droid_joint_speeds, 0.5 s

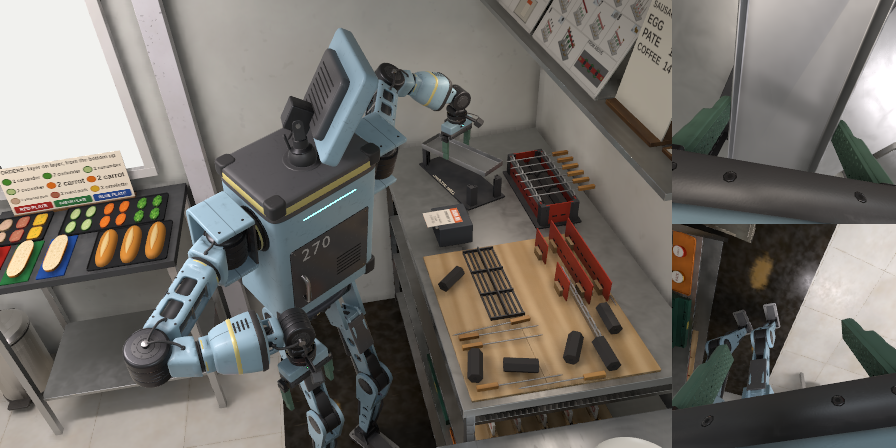R joints 87 67 -91 136 78 -85 70, 298 -269 134, 0 0 -100, 0 -100 0, 110. L joints 81 138 -113 76 114 -61 -71, -155 764 126, -3 0 -100, 0 -100 0, 98. Torso joints 509. Base. Camera 1149 -717 1337, -65 45 -61, 64 76 -12

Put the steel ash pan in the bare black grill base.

[0.00, 0.00, 0.00, 0.00, 0.00, 0.00, 0.00, 0.00, 0.15, -0.04, -0.07, -0.07, -0.10, 0.00, -0.52, 0.22, 0.000, 0.000, 0.000, 0.000]
